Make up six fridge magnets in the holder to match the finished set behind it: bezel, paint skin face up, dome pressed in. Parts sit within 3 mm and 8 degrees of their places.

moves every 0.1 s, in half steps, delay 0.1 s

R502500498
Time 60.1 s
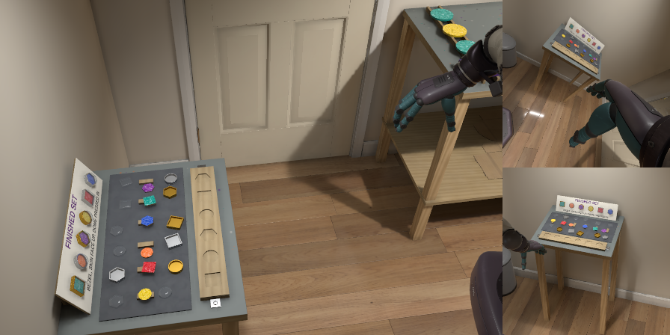C545 R598696477500600500400500505096t515488623i521606624m504606625r487607622l472604602e601609403

Rm500498500
Ri498500500m500481499r500489501l500498501
R500498500i496500500m500456485r500458494l502476507
Ri495500500m502445462r502437467l506446496
Rm502459456r503449447l507439468
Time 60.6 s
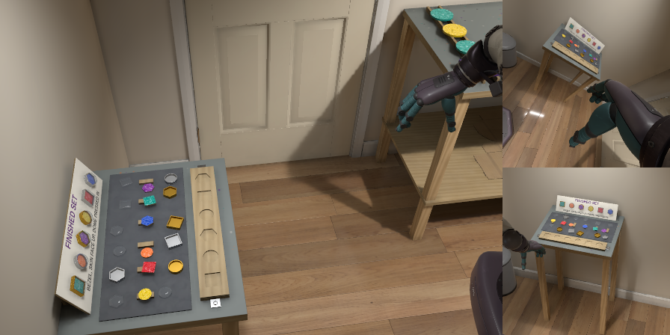C545 R598696477500600500400500505092t515488623i519606624m504584623r487590622l472598605e601609403

Ri498500500m502482469r502477457l505461455
Rl501489465
Rm500499494r500500496l500501484
Rm500500495r500500498l500501494
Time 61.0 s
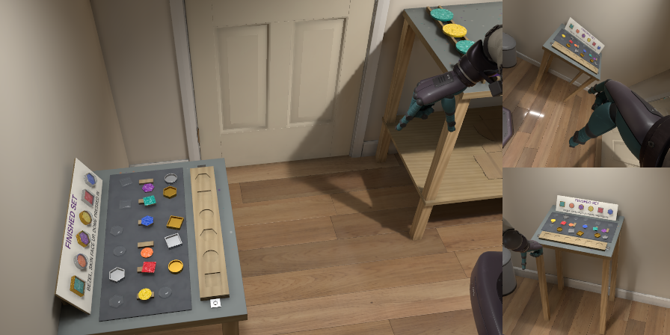C545 R598696477500600500400500505072t515488623i516605624m506543579r490540571l478538564e601609403

Rr500500495l501500497 B501498501
Rr500500498 B504492502
Rr500500498 B507484504
Rr500501499 B511476506
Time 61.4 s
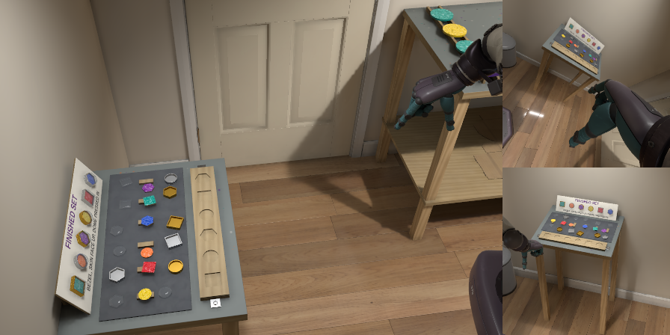C545 R597696477500600500400500505072t515488623i516605624m506544574r490540567l479539560e600609404

B515469508
B519462510
B522456512
B524450513
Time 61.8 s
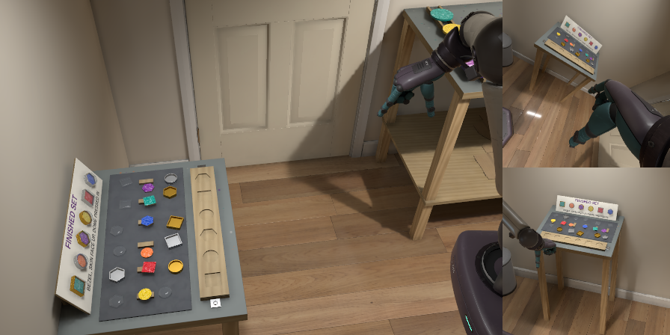C545 R588696492500600500400500502072t515488623i516605624m506544574r490540567l479539560e594609416

B526446514
B528443516
B529440517
B530438517
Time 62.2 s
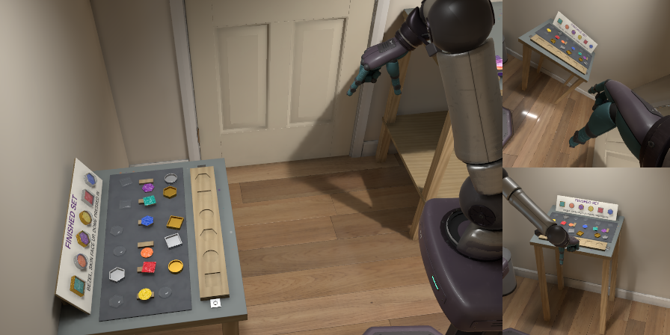C545 R572696514500600500400500498072t515488623i516605624m506544574r490540567l479539560e582609437

B531437516
B531437517
B530438517
B529440516
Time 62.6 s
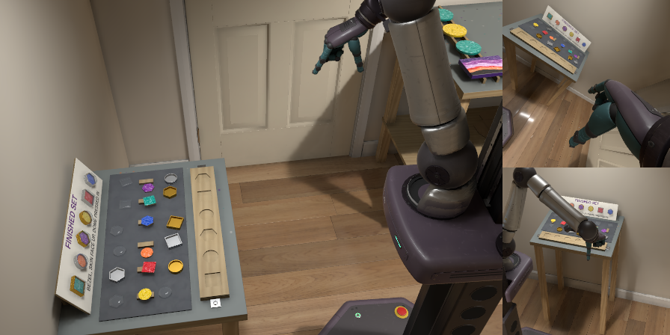C545 R553696538500600500400500493072t515488623i516605624m506544574r490540567l479539560e567609462

B528443515
B526447514
B523452513
B520458511
